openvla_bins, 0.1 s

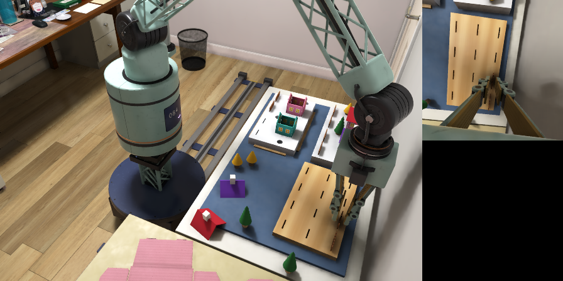R 345 191 947, 0 75 66, 89 30 -35, 16. Camera 1629, 0 -75 -66

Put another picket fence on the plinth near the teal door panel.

128 130 130 128 128 128 0
